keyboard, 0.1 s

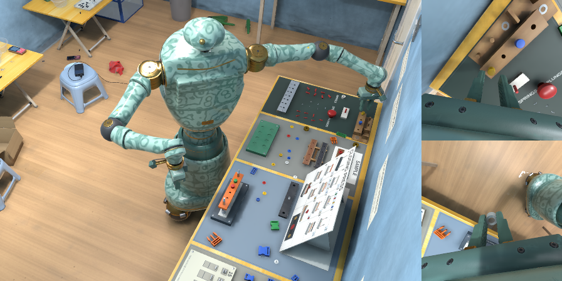R -128 1340 1018, 0 100 0, -34 0 94, 18. L 785 1405 1551, 0 100 0, -99 0 -10, 26. Base. Camera 1479, 1 73 68, 100 -1 0

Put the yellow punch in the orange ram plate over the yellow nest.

R> x18 L> f8
